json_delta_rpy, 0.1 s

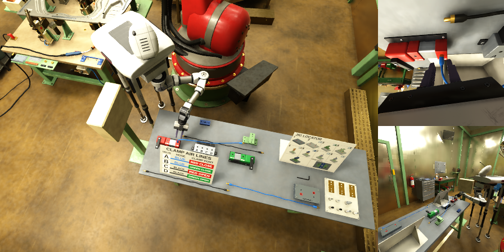R 627 -160 100, 29 -59 -75, 79 60 -17, 29. Base. Camera 1109 -469 1615, -30 26 -92, 69 73 -2

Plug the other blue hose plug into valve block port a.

{"arm": {"position": {"x": -0.6, "y": 5.2, "z": 4.3}, "rotation": {"roll": -0.7, "pitch": 6.3, "yaw": 1.6}}}
